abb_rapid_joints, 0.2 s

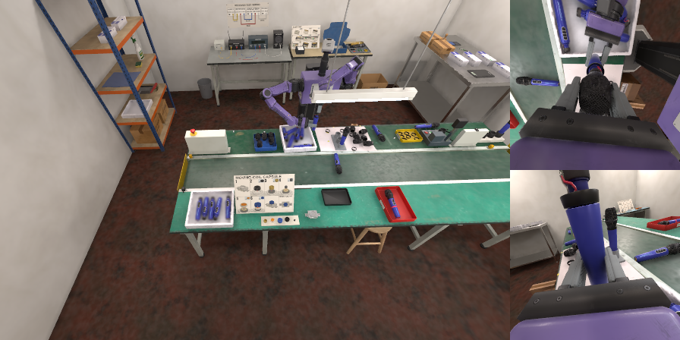R joints 102 71 36 129 61 -42 20, 382 -85 174, 30 95 0, 95 -30 0, 36. L joints 152 -5 57 90 2 -85 164, 381 -87 334, 0 0 -100, -98 22 0, 53. Torso joints 724. Base. Camera 1939 -712 1481, -63 3 -77, 7 100 -2
T_ROB_R: MoveAbsJ [101.6,70.6,35.5,129.1,61.3,-41.5,20.1], vmax, fine, tool0;
T_ROB_R: g_MoveTo 35.8;
T_ROB_L: MoveAbsJ [151.8,-4.8,57.3,90.2,2.5,-84.8,163.9], vmax, fine, tool0;
T_ROB_L: g_MoveTo 52.6;
Set_torso [723.6];
Set_base [0.0,0.0,0.0];

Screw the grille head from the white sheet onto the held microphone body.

T_ROB_R: MoveAbsJ [101.8,70.7,35.5,129.2,61.2,-41.4,20.1], vmax, fine, tool0;
T_ROB_R: g_MoveTo 26.0;
T_ROB_L: MoveAbsJ [151.2,-5.3,57.3,90.7,1.5,-83.1,163.9], vmax, fine, tool0;
T_ROB_L: g_MoveTo 42.9;
